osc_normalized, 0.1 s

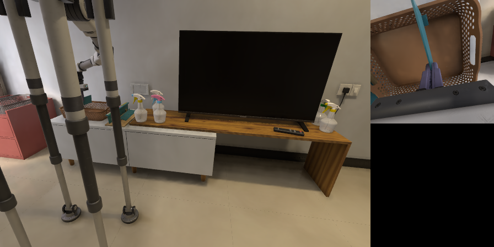R 718 322 529, 0 1 -100, 16 99 1, 2. Base. Camera -640 -459 905, 93 -1 -38, 0 -100 3

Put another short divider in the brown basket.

[0.005, 0.001, -0.093, 0.000, 0.000, 0.000, 1.00, 0.000, 0.000, 0.000]
